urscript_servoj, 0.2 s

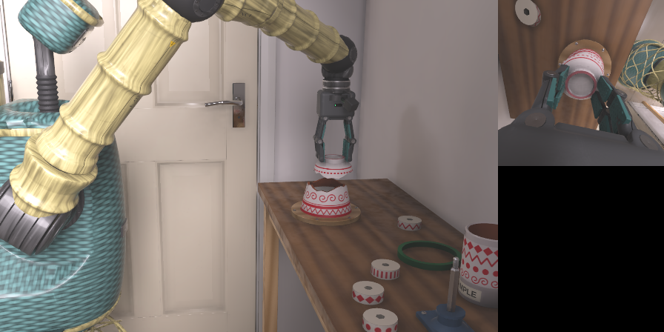R joints 145 11 48 94 145 71 140, 695 55 156, 1 -1 -100, -100 -3 -1, 51. Torso joints 379. Camera 458 -1226 459, 3 97 -25, 100 -3 0
servoj([2.5291, 0.1873, 0.8344, 1.6352, 2.5389, 1.2422, 2.4397])
rq_move(138)
set_torso([0.379])

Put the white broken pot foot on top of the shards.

servoj([2.5617, 0.1839, 0.7965, 1.6741, 2.5762, 1.2154, 2.5840])
rq_move(157)
